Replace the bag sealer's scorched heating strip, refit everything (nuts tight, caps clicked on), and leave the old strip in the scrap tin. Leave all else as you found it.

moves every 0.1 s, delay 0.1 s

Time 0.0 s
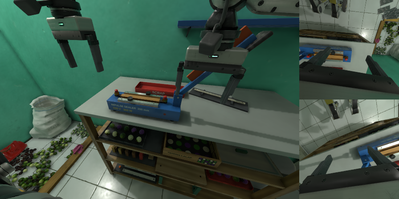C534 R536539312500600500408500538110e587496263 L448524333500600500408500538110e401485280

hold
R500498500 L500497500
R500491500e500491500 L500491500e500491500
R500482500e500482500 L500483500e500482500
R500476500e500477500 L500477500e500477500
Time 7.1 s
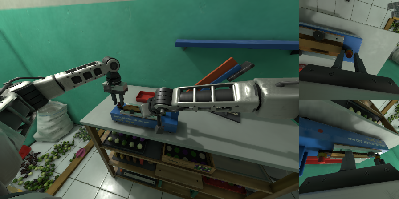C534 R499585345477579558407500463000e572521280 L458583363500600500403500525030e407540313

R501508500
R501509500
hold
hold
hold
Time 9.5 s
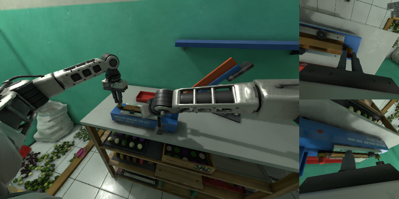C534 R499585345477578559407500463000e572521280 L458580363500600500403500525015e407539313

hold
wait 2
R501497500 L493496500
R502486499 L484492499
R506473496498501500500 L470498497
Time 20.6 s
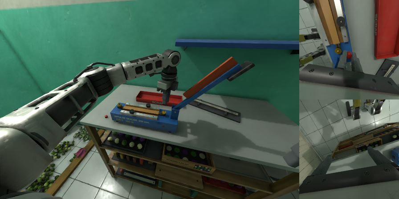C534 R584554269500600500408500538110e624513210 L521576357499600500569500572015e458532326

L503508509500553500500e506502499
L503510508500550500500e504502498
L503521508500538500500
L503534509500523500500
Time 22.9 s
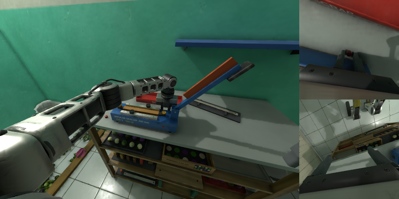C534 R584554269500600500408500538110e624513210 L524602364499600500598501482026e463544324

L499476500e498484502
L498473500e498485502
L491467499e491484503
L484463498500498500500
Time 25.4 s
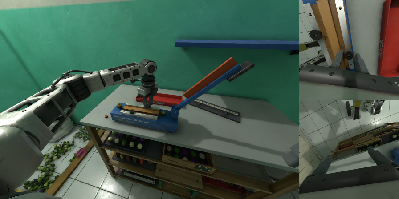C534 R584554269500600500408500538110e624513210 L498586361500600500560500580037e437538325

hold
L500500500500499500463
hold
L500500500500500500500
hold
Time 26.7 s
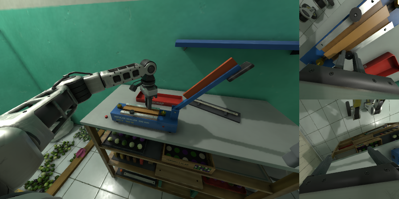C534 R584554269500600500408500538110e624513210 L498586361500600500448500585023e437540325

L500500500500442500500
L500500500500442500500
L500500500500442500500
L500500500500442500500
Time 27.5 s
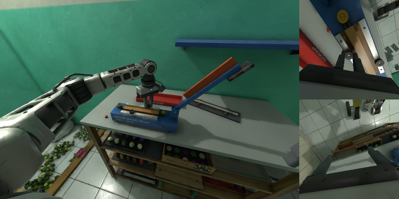C534 R584554269500600500408500538110e624513210 L499586361500600500423500437023e437541325

L500500500500441500500e500501500
L500500500500442500500
L500500500500455500500
L500500500500478500500
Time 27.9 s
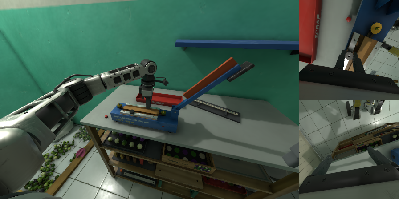C534 R584554269500600500408500538110e624513210 L499586361500600500496500400023e437542325

L500500500500494500500
hold
hold
L500500500500500500511
hold
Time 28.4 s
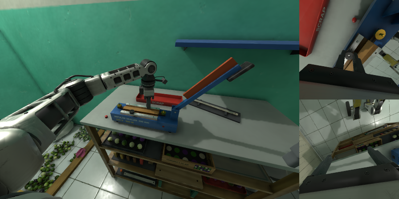C534 R584554269500600500408500538110e624513210 L499586361500600500507500400023e437542325

hold
hold
L500500500500513500500
L500500500500535500500
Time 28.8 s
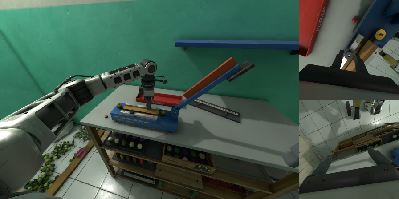C534 R584554269500600500408500538110e624513210 L499586361500600500507500400034e437542325

L499500500500551500500e497494500
L499500500500557500500
L500499500500557500500
L501500500500557500500
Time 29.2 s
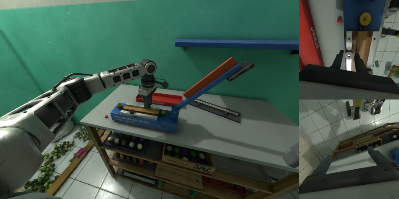C534 R584554269500600500408500538110e624513210 L498585361500600500445500416034e437541325

L500500500500557500500
L500500500500558500500
L500500500500558500500e499496500
L500500500500557500500
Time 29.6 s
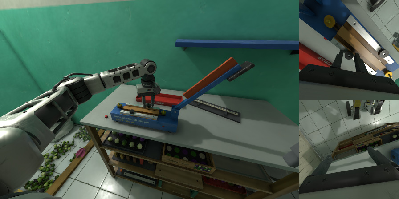C534 R584554269500600500408500538110e624513210 L498585361500600500401500486034e437541325

L500500500500557500500
L500500500500557500500
L500500500500557500500
L500500500500558500500e501494501
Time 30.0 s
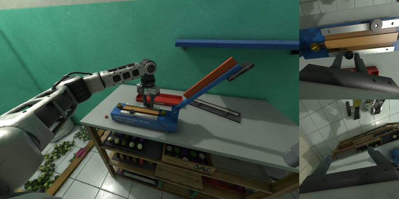C534 R584554269500600500408500538110e624513210 L498585361500600500424500564034e437540325

L500500500500558501500
L500500500500557500500
L500501499500557500500
L500500500500557500500
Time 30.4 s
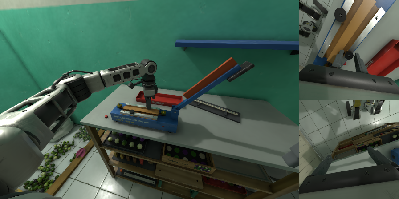C534 R584554269500600500408500538110e624513210 L499586361500600500498500600034e437538325

L500500500500557500500
L500500500500557500500e499496500
L500500500500558500500
L500499500500558500500
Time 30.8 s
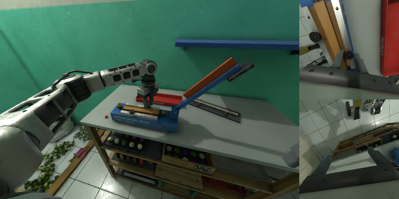C534 R584554269500600500408500538110e624513209 L498586361500600500573501568034e437538325

L500500500500557500500
L500500500500557500500
L500500500500557500500e499496500
L500500500500557500500
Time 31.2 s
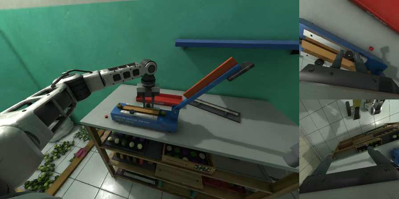C534 R584554269500600500408500538110e624513210 L498585361499600500600501490034e437538325

L500500501500545500500
L500500500500523499500
L500500500500506499466
hold
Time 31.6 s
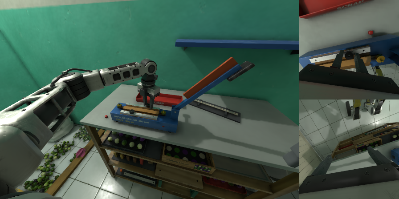C534 R584554269500600500408500538110e624513210 L498585361500600500575500434034e436537325

hold
hold
L500500500500487500500
L500500500500465500500
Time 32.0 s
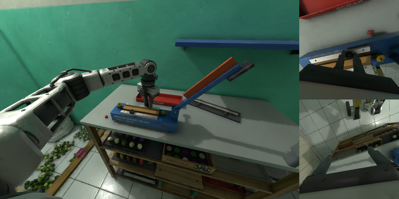C534 R584554269500600500408500538110e624513210 L498585361500600500576500435023e436537325

L500500500500449500500
L500500500500443500500e500499500
L500500500500442500500
L500500500500443500500
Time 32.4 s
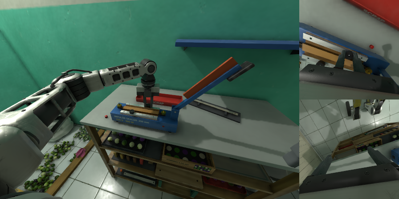C534 R584554269500600500408500538110e624513210 L499585361500600500600500504023e436537325

L500500500500443500500
L500500500500443500500e500499500
L500500500500442500500
L500500500500442500500
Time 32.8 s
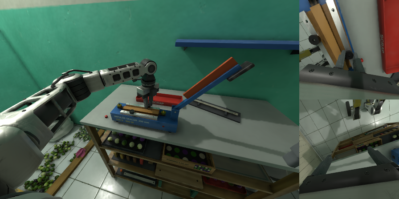C534 R584554269500600500408500538110e624513210 L499585361500600500564500577023e437538325

L500500500500443500500
L500500500500443500500
L500500500500443500500e500499500
L500500500500443500500
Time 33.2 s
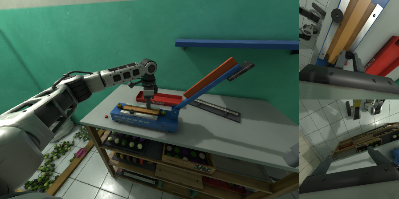C534 R584554269500600500408500538110e624513210 L499585361500600500484500599023e437539325

L500500500500442500500
L500500500500442500500
L500500500500443500500
L500500500500443500500e500501500
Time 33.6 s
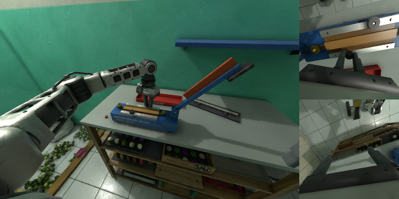C534 R584554269500600500408500538110e624513210 L499586361500600500416500554023e437540325

L500500500500442500500
L500500500500442500500
L500500500500443500500e500501500
L500500500500443500500
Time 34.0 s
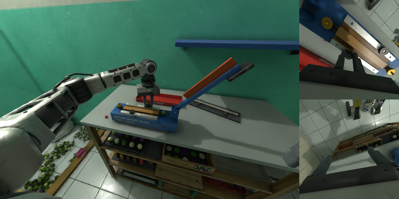C534 R584554269500600500408500538110e624513210 L499585361500600500404500472023e437541325

L500500500500443500500
L500500500500443500500e500501500
L500500500500442500500
L500500500500442500500
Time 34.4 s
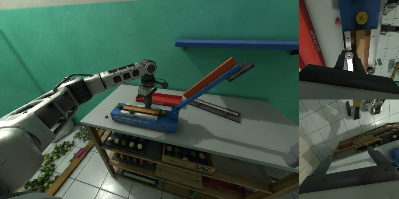C534 R584554269500600500408500538110e624513210 L498585361500600500457500410023e437541325

L500500500500455500500
L500500500500478500500
hold
hold
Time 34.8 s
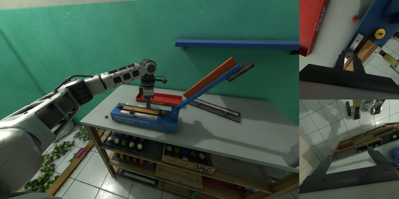C534 R584554269500600500408500538110e624513210 L498585361500600500507500400023e437542325

L500500500500500500511
hold
hold
hold
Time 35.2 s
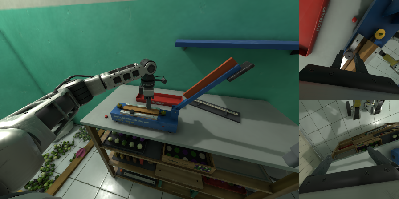C534 R584554269500600500408500538110e624513210 L498585361500600500507500400034e437542325

L500500500500504500500
L500500500500524500500e499497500
L500500500500545500500
L500500500500555500500
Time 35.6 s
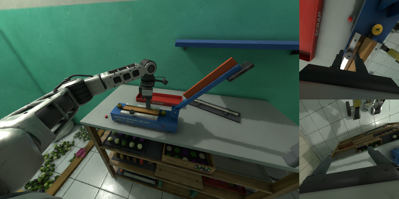C534 R584554269500600500408500538110e624513210 L498585361500600500483500401034e437542325

L500500500500557500500
L500500500500557500500e498494500
L500500500500557500500
L500500500500557500500
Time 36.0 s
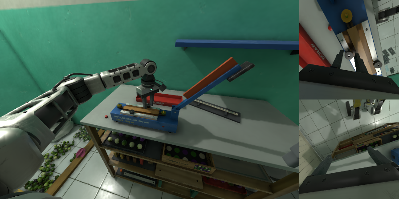C534 R584554269500600500408500538110e624513210 L498585361500600500416500446034e437541325

L501500500500557500500
L501500500500557500500
L500500500500558500500
L499500500500558500500e499497500
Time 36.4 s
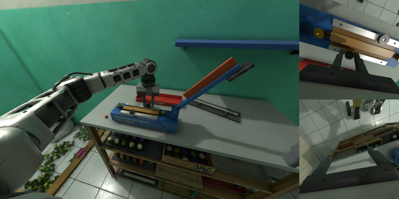C534 R584554269500600500408500538110e624513210 L499585361500600500404500527034e437540325

L499500500500557500500
L500500500500557500500
L501501500500557500500e500498500
L500500500500557500500
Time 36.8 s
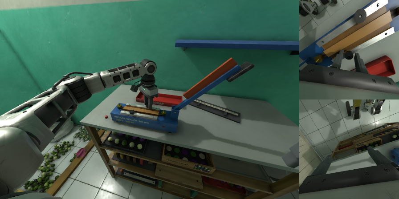C534 R584554269500600500408500538110e624513210 L498586361500600500457500590034e437540325

L500499500500557500500
L500499500500558500500
L500500500500558500500e499495500
L500500500500557500500
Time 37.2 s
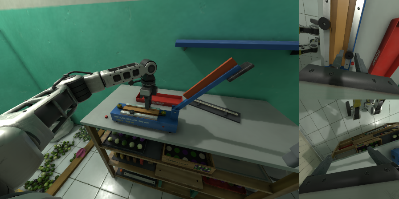C534 R584554269500600500408500538110e624513210 L499586361500600499539501592034e437539325

L500500500500557500500
L500500500500557500500
L500500500500557500500
L500500500500558500500
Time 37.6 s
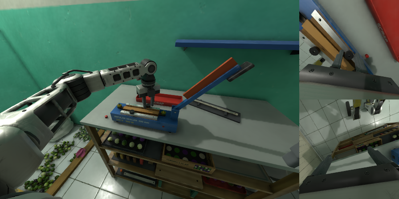C534 R584554269500600500408500538110e624513209 L498585361500600500595501532034e437538325

L500500500500558500500e499496500
L500500500500557500500
L500500500500553500500
L500500500500534499500
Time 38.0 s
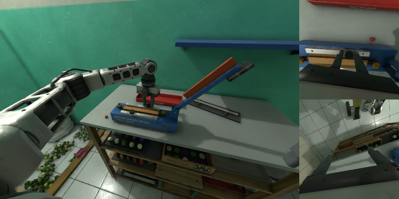C534 R584554269500600500408500538110e624513210 L498585361499600500587501451034e437537325

L500500500500513499466
hold
hold
hold
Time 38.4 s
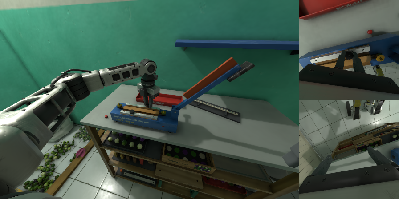C534 R584554269500600500408500538110e624513210 L498585361500600500575500434023e436537325

L500500500500496500500
L500500500500476501500
L500500500500455501500e501499500
L500500500500445500500
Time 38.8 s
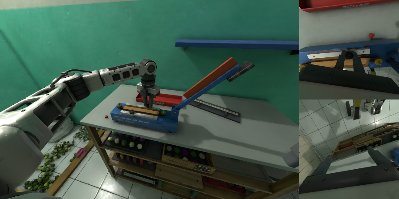C534 R584554269500600500408500538110e624513210 L499585361500600500588500453023e436537325

L500500500500443500500
L500500500500443501500
L500500500500443501500e501499500
L500500500500442500500
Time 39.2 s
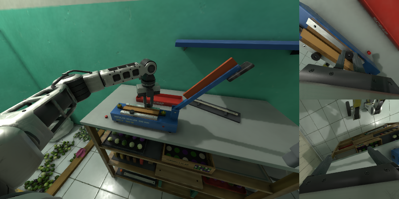C534 R584554269500600500408500538110e624513210 L499585361500600500594500534023e437538325

L500500500500442500500
L500500500500443500500
L500500500500443500500e500499500
L500500500500442500500
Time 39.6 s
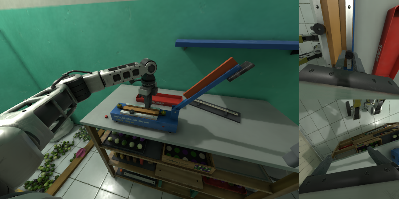C534 R584554269500600500408500538110e624513209 L499585361500600500537500593023e437538325

L500500500499442500500
L500500500499443500500
L500500500500443500500
L500500500500443500500e500500500
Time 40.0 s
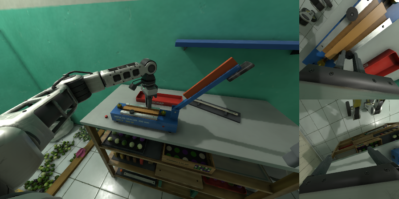C534 R584554269500600500408500538110e624513210 L499585361500600500454500589023e437539325

L500500500500443500500
L500500500500442500500
L500500500500442500500
L500500500500443499500e499501500
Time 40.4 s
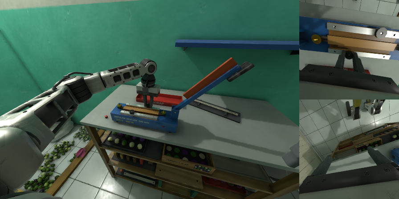C534 R584554269500600500408500538110e624513210 L499585361500600500403500525023e437540325

L500500500500443499500
L500500500500442500500
L500500500500442500500e500501500
L500500500500443500500
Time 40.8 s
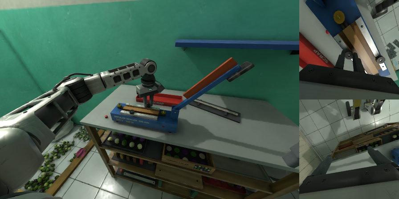C534 R584554269500600500408500538110e624513210 L499585361500600500417500444023e437541325

L500500500500443500500
L500500500500443500500
L500500500500446500500e500501500
L500500500501466500500
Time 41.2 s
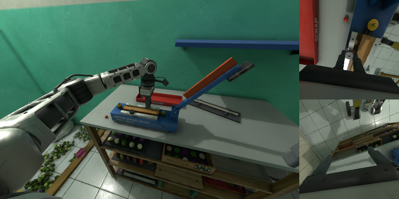C534 R584554269500600500408500538110e624513210 L498585361500600500486500401023e437542325

L500500500501487500500
hold
hold
L500500500500501500511
hold
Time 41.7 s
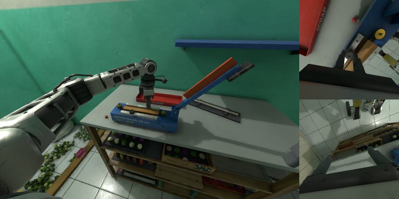C534 R584554269500600500408500538110e624513210 L498585361500600500507500400023e437542325

hold
hold
hold
hold
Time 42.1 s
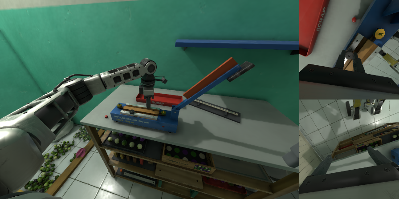C534 R584554269500600500408500538110e624513210 L498585361500600500506500400033e437542325

L500500500500503500500
L500500500500523500500
L500500500500545500500
L500500500500555500500
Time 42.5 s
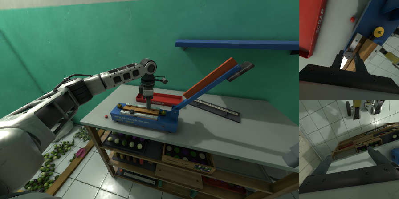C534 R584554269500600500408500538110e624513210 L498585361500600500493500400034e437542325

L500500500500557500500e498494500
L500500500500557500500
L500500500500557500500
L500501500500557500500
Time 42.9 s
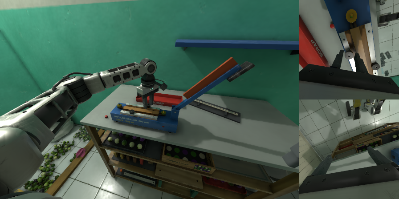C534 R584554269500600500408500538110e624513210 L498585361500600500422500438034e437540325

L500500500500558500500
L500500500500558500500
L500500500500557500500e499496500
L500500500500557500500
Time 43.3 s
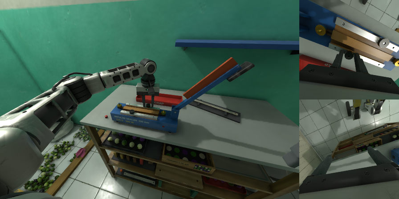C534 R584554269500600500408500538110e624513210 L498585361500600500402500518034e437540325

L500499500500557500500
L500500500500557500500
L501500500500557500500
L500500500500558500500e501495501
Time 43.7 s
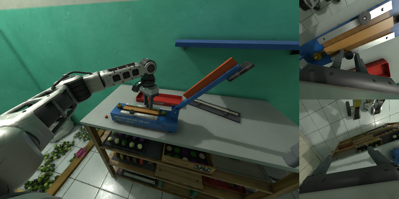C534 R584554269500600500408500538110e624513210 L498585361500600500447500585034e437539325

L500500500500558500500
L500500501500557500500
L500500500500557500500
L500500500500557500500
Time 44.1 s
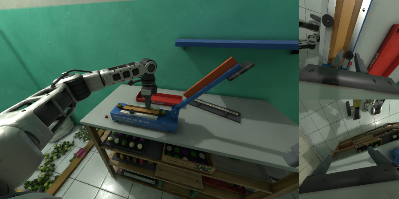C534 R584554269500600500408500538110e624513210 L498585361500600499529501596034e437538325

L500500500500557500500e500497500
L500500500500558500500
L500500500501558500500
L500501500501557500500
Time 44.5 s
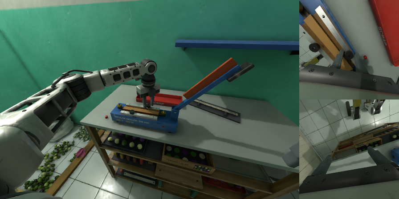C534 R584554269500600500408500538110e624513210 L499585361500600500591501542034e437538325

L500500500500557500500e499498500
L500500500500557500500
L500499500500553500500
L500500500500534500500
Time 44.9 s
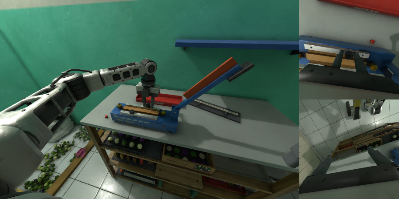C534 R584554269500600500408500538110e624513210 L498585361500600501592500460034e436537325

L500500500500513500466
hold
hold
hold
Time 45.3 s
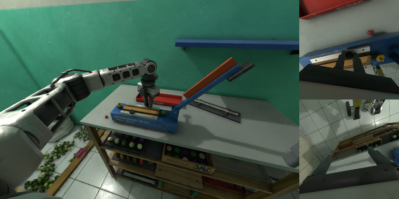C534 R584554269500600500408500538110e624513210 L499585361500600501575500434023e436537325

L500500500500496500500
L500500500500476500500e500498500
L500500500500455500500
L500500500500445500500
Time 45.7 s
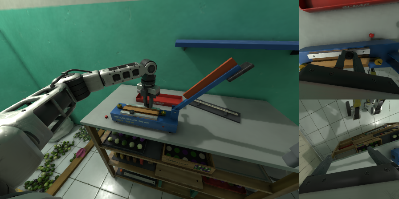C534 R584554269500600500408500538110e624513210 L498586361500600500589500454023e436538325

L500500500500443500500e500500500
L500500500500443500500
L500500500500443500500
R500499500 L500500500500443500500
